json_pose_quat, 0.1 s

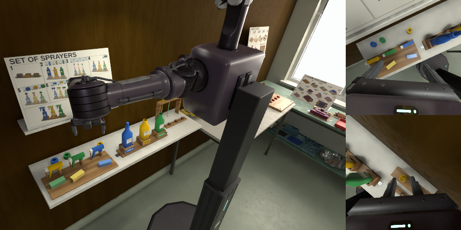R 568 -225 1006, 23 23 -95, 70 -71 0, 37. L 423 397 1051, 23 -13 -96, -50 -87 0, 110. Base. Camera -351 731 1691, 55 -65 -53, -70 -70 13
{"right": {"position": [0.568, -0.225, 1.006], "rotation": [0.063, -0.913, -0.374, -0.152], "gripper": 0.037}, "left": {"position": [0.423, 0.397, 1.051], "rotation": [0.034, 0.957, -0.257, 0.128], "gripper": 0.110}, "base": [0.000, 0.000, 0.000]}

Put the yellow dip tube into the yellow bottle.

{"right": {"position": [0.569, -0.222, 0.991], "rotation": [0.066, -0.913, -0.374, -0.153]}}
